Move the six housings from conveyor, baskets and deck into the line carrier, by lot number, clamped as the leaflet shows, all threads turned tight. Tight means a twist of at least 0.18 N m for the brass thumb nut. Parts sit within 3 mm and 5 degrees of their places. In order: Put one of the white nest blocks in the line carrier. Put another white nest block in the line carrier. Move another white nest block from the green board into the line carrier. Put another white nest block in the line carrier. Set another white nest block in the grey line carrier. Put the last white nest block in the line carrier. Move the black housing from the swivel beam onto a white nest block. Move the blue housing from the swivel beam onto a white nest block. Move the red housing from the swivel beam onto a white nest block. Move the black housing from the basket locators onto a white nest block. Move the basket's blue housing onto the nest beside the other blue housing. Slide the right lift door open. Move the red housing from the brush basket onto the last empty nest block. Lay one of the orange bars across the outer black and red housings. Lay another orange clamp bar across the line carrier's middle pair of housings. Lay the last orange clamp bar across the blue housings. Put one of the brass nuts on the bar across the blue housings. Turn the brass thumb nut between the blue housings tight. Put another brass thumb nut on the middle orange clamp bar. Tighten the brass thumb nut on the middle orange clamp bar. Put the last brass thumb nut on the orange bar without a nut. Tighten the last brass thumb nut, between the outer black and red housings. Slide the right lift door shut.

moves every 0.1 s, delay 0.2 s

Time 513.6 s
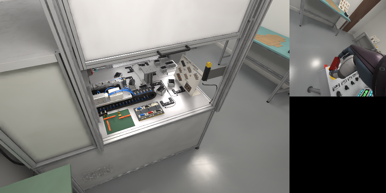C543 R621753955501600501591499459025t513513604i513563605m506538553r492536547l482535543e573692999

B562461503
B562461503
B563460503
B563460502
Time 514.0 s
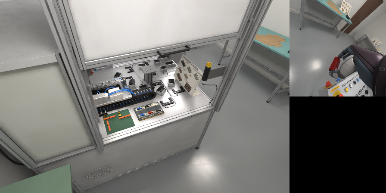C543 R653753964501600501592499460025t513513604i513563605m506538553r492536547l482535543e604692999

B562460502
B561461503
B560462503
B559463502
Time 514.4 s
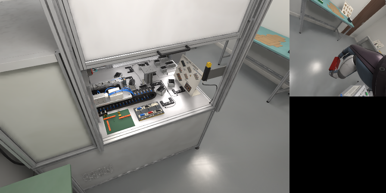C543 R681753972501600501592500460025t513513604i513563605m506538553r492536547l482535543e628692999

B556464502
B556464503
B554466503
B553467502
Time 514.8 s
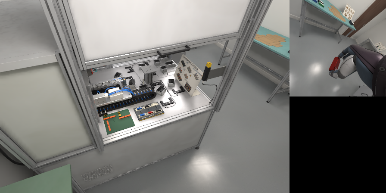C543 R710753981501600501592499461025t513513604i513563605m506538553r492536547l482535543e657692999

Rt500515497 B550468502
B546470502
B544472502
B542474502
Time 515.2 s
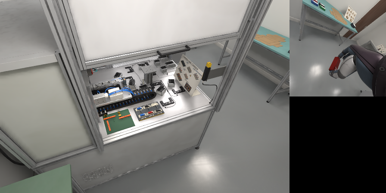C543 R739753990501600501592500462025t513513604i513563605m506538553r492536547l482535543e689692999

B539476502
B535478501
B532479501
B528482501
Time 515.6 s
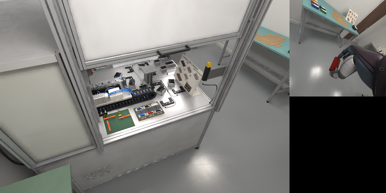C543 R759753997501600501593499462025t513513604i513563605m506538553r492536547l482535543e709692999

B525484501
B522486501
B519488501
B515491501
